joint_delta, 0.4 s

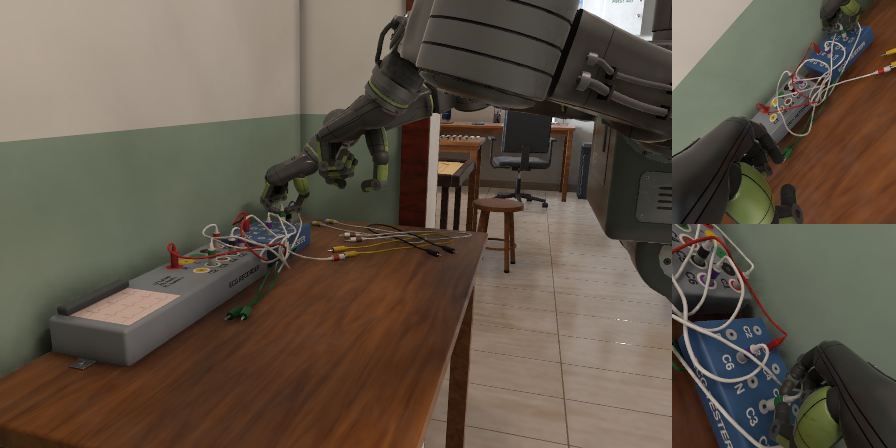R joints 97 31 -115 70 81 -30 15, 681 -173 76, 20 -10 -98, 84 52 12, 2, tips 17 34 107, 19 55 111, 6 45 63, -10 43 55, -22 42 50. L joints 107 56 -93 130 72 -74 63, 425 153 194, 0 0 -100, -97 25 0, 14, tips 17 -27 107, 17 -67 107, 6 -44 74, -10 -40 66, -21 -39 60. Torso joints 338. Base. Camera 202 892 333, 31 -92 -23, -95 -32 1

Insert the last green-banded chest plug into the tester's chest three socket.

R487496499493491509505498t503521487i505477481m500500500r500500500l500500500 L500499500498500500499499t500500500i500501500m500500500r500500499l500500500 B500500500
